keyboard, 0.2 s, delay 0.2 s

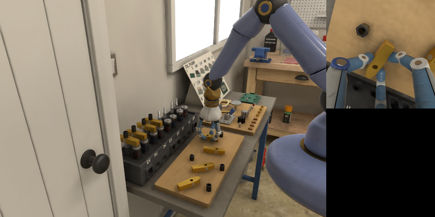R 183 552 946, -1 100 1, -46 1 -89, 30, tips 0 -23 147, 20 12 146, -20 12 146. Base. Camera 594, -1 40 92, 100 3 0

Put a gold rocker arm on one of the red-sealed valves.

> a1 r14 x30 thumb 0 1 1 index 5 0 5 middle -6 0 6
